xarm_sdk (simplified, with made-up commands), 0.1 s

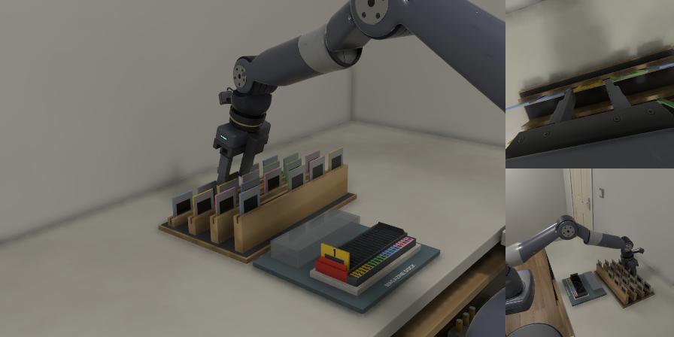R 775 8 62, 30 6 -95, 20 -98 0, 55. Base. Camera -107 641 458, 75 -58 -33, -62 -78 -3
arm.set_servo_cartesian([775.4, 7.9, 61.5, 179.9, -18.0, 11.4])
arm.set_gripper_position(429)
base.move(0.0, 0.0, 0.0)

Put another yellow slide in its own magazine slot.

arm.set_servo_cartesian([775.7, 7.6, 60.7, 179.9, -18.0, 11.4])
arm.set_gripper_position(352)
base.move(-0.1, 0.0, 0.0)
